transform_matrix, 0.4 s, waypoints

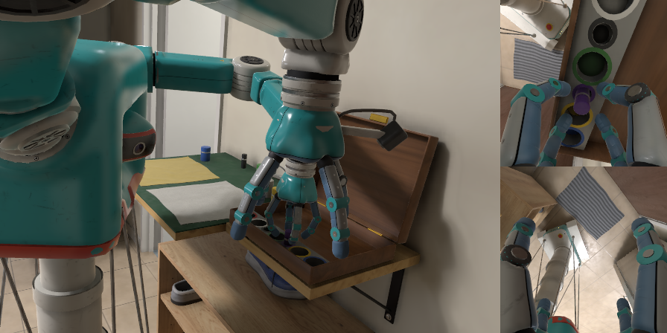R 342 -332 240, -1 -1 -100, -90 -43 1, 126, tips 0 -73 123, 72 0 123, 0 72 123, -72 0 123. L 433 21 55, -3 0 -100, 7 100 0, 44, tips 0 28 123, 29 0 123, 0 -29 123, -29 0 123. Base. Camera 226 -760 427, 14 95 -29, 99 -12 8
right matrix: 0.435 -0.901 -0.008 0.342 -0.901 -0.435 -0.007 -0.332 0.003 0.010 -1.000 0.240; gripper: 0.126; thumb: 0.000 -0.073 0.123; index: 0.072 0.000 0.123; middle: 0.000 0.072 0.123; ring: -0.072 0.000 0.123
left matrix: -0.997 0.071 -0.031 0.433 0.072 0.997 -0.001 0.021 0.031 -0.004 -1.000 0.055; gripper: 0.044; thumb: 0.000 0.028 0.123; index: 0.029 0.000 0.123; middle: 0.000 -0.029 0.123; ring: -0.029 0.000 0.123
base: 0.000 0.000 0.000

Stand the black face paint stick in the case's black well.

left matrix: -0.996 0.090 -0.016 0.430 0.090 0.996 0.008 0.052 0.017 0.007 -1.000 0.102; thumb: 0.000 0.029 0.123; index: 0.030 0.000 0.123; middle: 0.000 -0.030 0.123
